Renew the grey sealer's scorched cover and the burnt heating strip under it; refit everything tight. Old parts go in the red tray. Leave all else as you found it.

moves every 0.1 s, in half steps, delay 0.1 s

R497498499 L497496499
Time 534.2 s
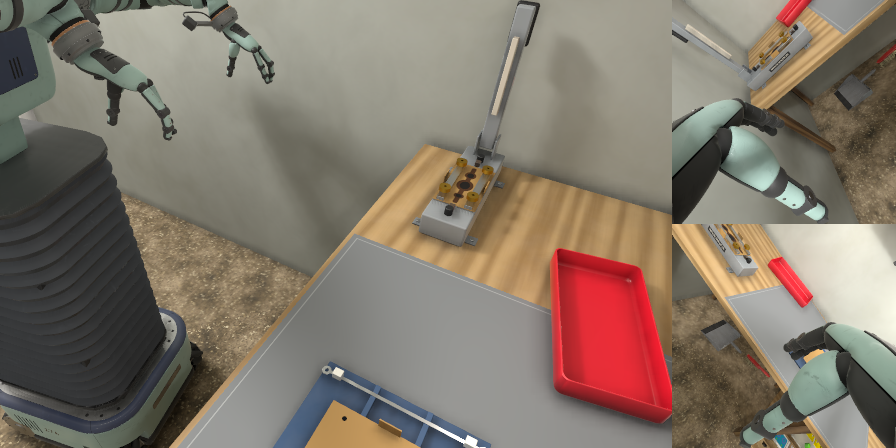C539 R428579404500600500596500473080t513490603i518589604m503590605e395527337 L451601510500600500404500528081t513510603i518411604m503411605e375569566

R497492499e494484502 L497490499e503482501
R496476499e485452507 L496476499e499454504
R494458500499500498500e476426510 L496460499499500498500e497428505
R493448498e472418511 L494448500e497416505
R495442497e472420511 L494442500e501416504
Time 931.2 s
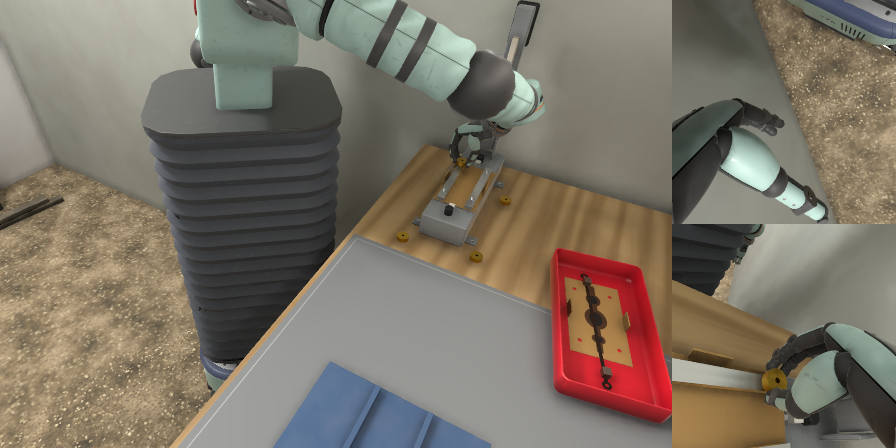C539 R576630470500600499461501592014t508525603i524550604m509554605e550557398 L420715564428567518431429487081t513510603i518411604m503411605e421599540

R499496498501588497500t510518494i495494498m496490496
R499498498502572499500t509512497i497495498m496492497
R497498499503562501500t506508498i498495498m498494498e497490484
R492500501501568502500t503505499i498496499m499496499e463566464
R496500499500590500500t503508498i499495498m500495498e442610466
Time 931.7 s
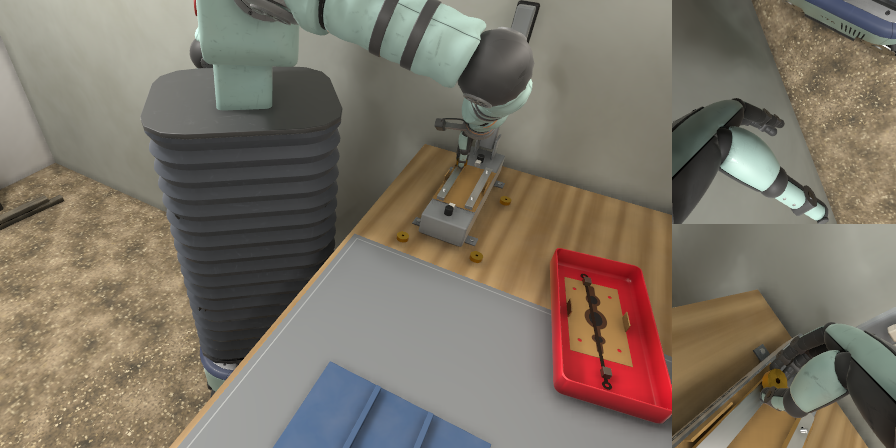C539 R576630470499600499540501592017t514523604i520553605m505555605e548553386 L420715564428567518431428488081t513510603i518411604m503411605e421599540

R501498496499606498500t502514496i499493498m500492497
R503496495499610496500t502521493i499490497m500487495
R503498495499610496500t501525490i498486495m500483493
R501498496497610497500i497485494m500483492
R501498496497610499500t499522491i497487495m499484493
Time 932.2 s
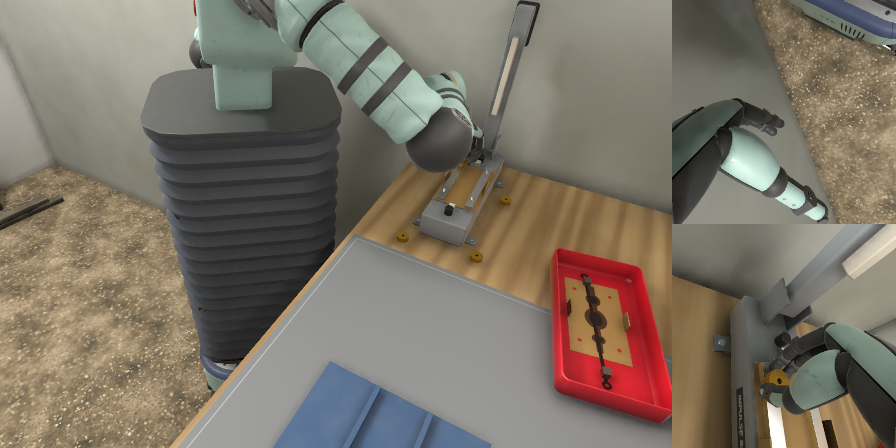C539 R576630470499600501597501525014t517526604i521552605m506555605e538574390 L419715564428567518431429487081t513510603i518411604m503411605e420599540

R501498496497608499500t498518493i497490496m499488495
R498496494497598499500t497515494i498492497m499490496e450568603
R496496495496582499500t496512496i499494498m500492497
R494498496496554499500t495510497i499495499m500493498
R494498494497524499500t495510497m500494498
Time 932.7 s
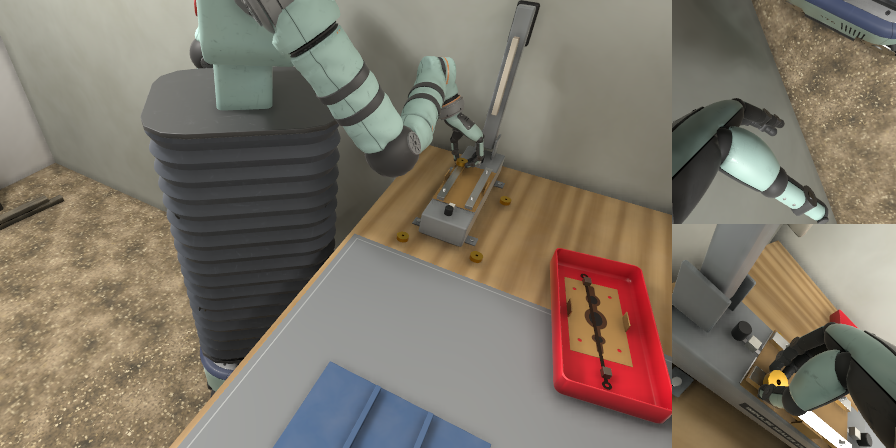C539 R577630471499600501581501442016t516525604i520552605m505555605e526593414 L420715565428567518431429488081t513510603i518411604m503411605e420599539

R494498494t496509497
Ri499495498m500492497
Rt496509497
R496498495498496501500t498505499i499497499m500496499
R496498495498488501500t500501500i500500501m499500500
R494498496498472501500t500499500i500501500m500501500e523482463
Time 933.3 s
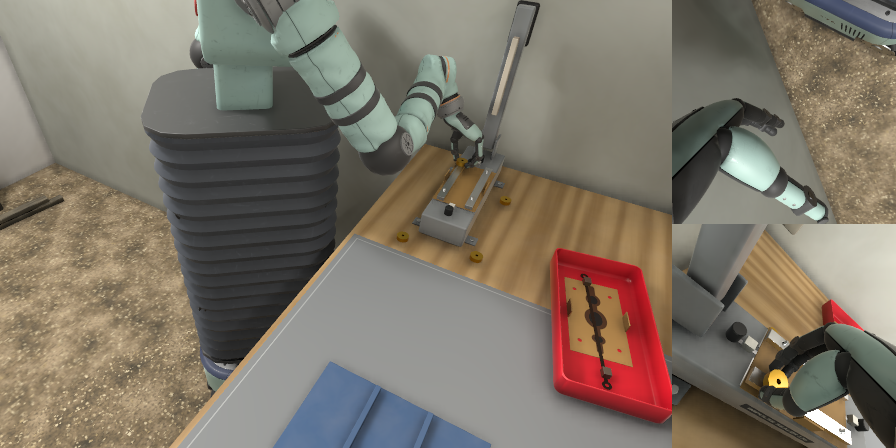C539 R577630470500600501578500438017t516524604i521553605m506555605e524594418 L419715564428567518431429488081t513510603i518411604m503411605e420599539

R496498495498452501500t500499500i500502500m500502500
R499498496498428501500t499498500i500502500m500502500
R499498496498406501500t499497500i499502500m500503500
R499498496499392503500t499496500i499503500m500503500e549416399
R499498496499388503500t500498500
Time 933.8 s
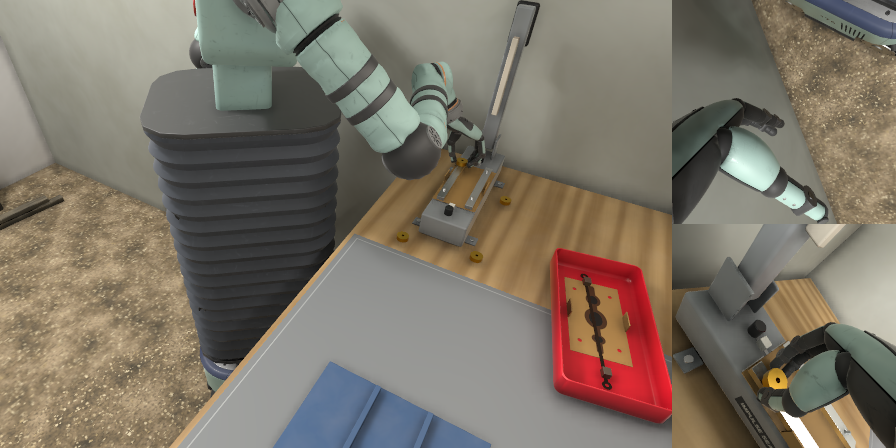C539 R576630470501600500599499487023t516522604i521556606m506558606e533584401 L419715564428567518431429487081t513510603i518411604m503411605e421599540

R499498498501388502500t500499500i500503500
R499498498501388502500t499500500e534410451
R499496498501396502500t498500500i500501500
R501496497501410502500
R502496499503418501500t498500500e551400527
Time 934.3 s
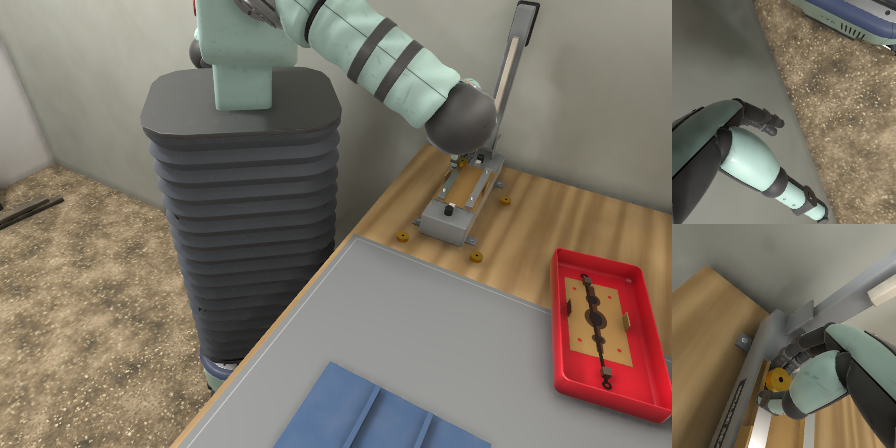C539 R575630470500600499563501578028t515519604i520560606m506560606e543561385 L419715564428567518431429487081t513510603i518411604m503411605e421599540

R503496497500426500500
R509494497499436498500e519472525
R506494500499440498500e494534506
R499496498500436500500
R497498497501416502500
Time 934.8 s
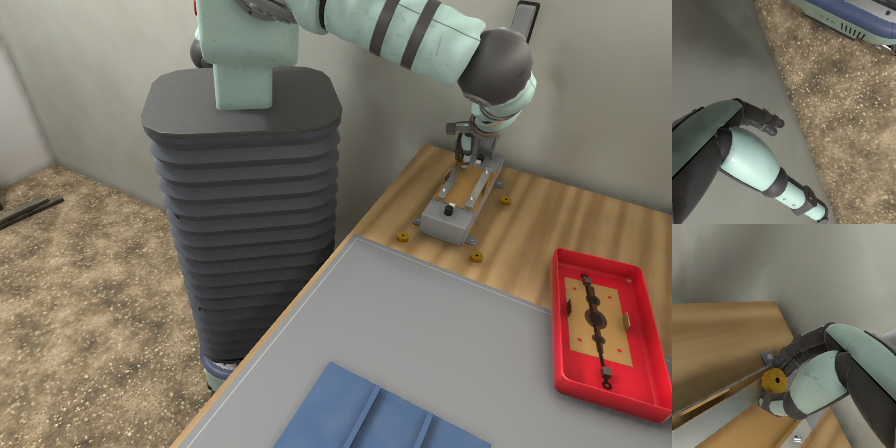C539 R576630470500600499501501600028t513519604i520560606m506560606e550550390 L419715564428567518431429488081t513510603i518411604m503411605e421599540

R498498501501398502500
R499496503500392500500
R499496503500394500500
R499496503500408500500e514498592
R498496501499428498500
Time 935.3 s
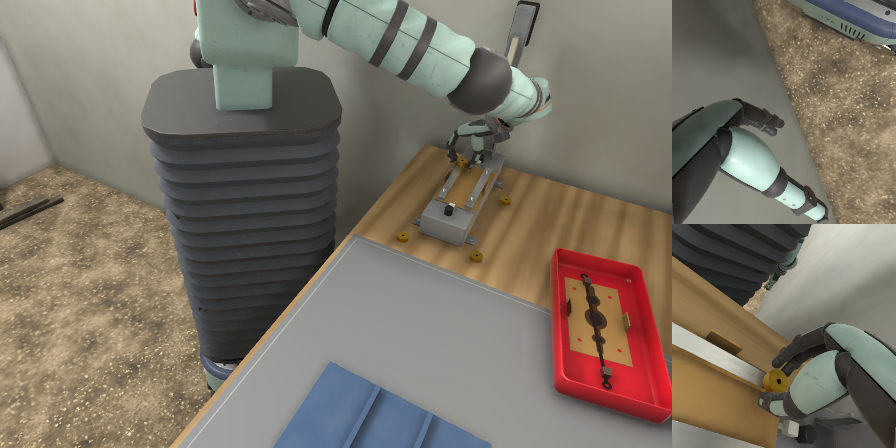C539 R576630470500600501422499563028t513519604i520560606m506560606e552558408 L419715564428567518431429487081t513510603i518411604m503411605e421599540

R499496498497460499500
R499496498497486499500
hold
hold
R497498499500502500500t500502500i500496499m500496499
